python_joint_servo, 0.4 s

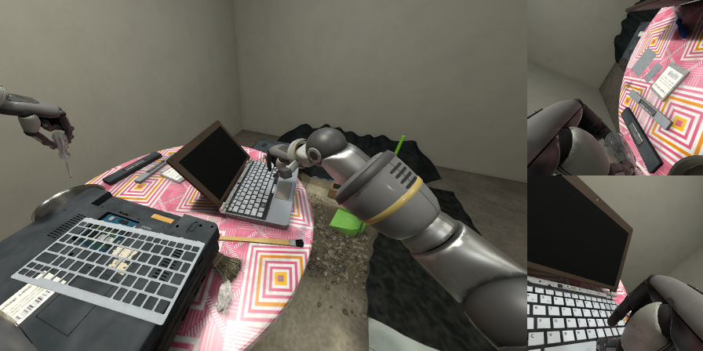R joints 117 8 -62 86 52 -56 10, 795 175 84, 15 25 -96, 52 81 29, 7, tips 13 25 105, 13 53 106, 6 37 62, -8 34 55, -18 33 50. L joints -29 67 103 107 83 -71 -11, 558 608 201, 0 28 -96, -100 -1 -1, 7, tips 14 -25 104, 13 -51 105, 5 -38 52, -9 -36 47, -18 -35 43. Torso joints 6. Camera 412 35 387, 72 32 -61, 40 -91 0
right.servo_j([2.039, 0.132, -1.086, 1.497, 0.903, -0.981, 0.183])
right.gripper.move(0.007)
right.move_thumb(0.013, 0.025, 0.105)
right.move_index(0.013, 0.053, 0.106)
right.move_middle(0.006, 0.037, 0.062)
right.move_ring(-0.008, 0.034, 0.055)
right.move_little(-0.018, 0.033, 0.050)
left.servo_j([-0.508, 1.166, 1.803, 1.875, 1.447, -1.246, -0.183])
left.gripper.move(0.007)
left.move_thumb(0.014, -0.025, 0.104)
left.move_index(0.013, -0.051, 0.105)
left.move_middle(0.005, -0.038, 0.052)
left.move_ring(-0.009, -0.036, 0.047)
left.move_little(-0.018, -0.035, 0.043)
torso.move(0.006)

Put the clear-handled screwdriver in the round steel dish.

right.servo_j([2.030, 0.132, -1.089, 1.489, 0.905, -0.973, 0.178])
right.move_thumb(0.013, 0.026, 0.104)
left.servo_j([-0.469, 1.102, 1.736, 1.802, 1.633, -1.172, -0.634])
left.gripper.move(0.000)
left.move_thumb(0.016, -0.050, 0.094)
left.move_index(0.018, -0.027, 0.093)
left.move_ring(-0.009, -0.035, 0.047)
left.move_little(-0.018, -0.034, 0.044)
torso.move(0.009)
